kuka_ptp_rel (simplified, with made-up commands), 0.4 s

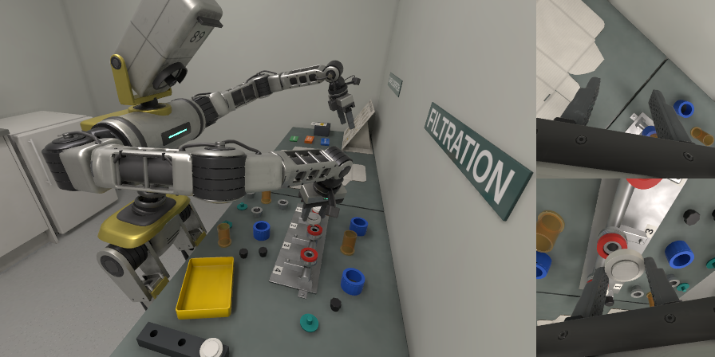R joints 94 1 -105 60 -59 72 108, 476 79 162, -20 28 -94, -83 -56 1, 45. L joints 119 67 -106 78 -98 84 40, 526 500 329, 36 21 -91, 50 -87 -1, 60. Torso joints 417. Base. Camera 534 -532 594, -27 84 -46, 95 31 1

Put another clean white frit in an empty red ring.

R: PTP_REL {A1 -1.80, A2 -3.68, A3 -0.44, A4 -4.85, A5 -0.16, A6 -0.78, A7 1.28}
R: GRIP(38.9)
